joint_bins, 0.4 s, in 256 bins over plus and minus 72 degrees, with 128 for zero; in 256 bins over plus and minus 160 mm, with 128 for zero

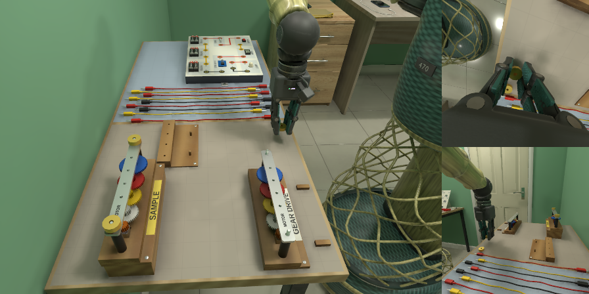R joints 111 30 65 125 -83 -68 7, 549 -3 52, 0 1 -100, 99 -13 0, 20. Torso joints 552. Camera 817 576 499, -14 -75 -65, -98 18 1

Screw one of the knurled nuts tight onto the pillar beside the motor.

130 114 136 114 139 124 127 1 128
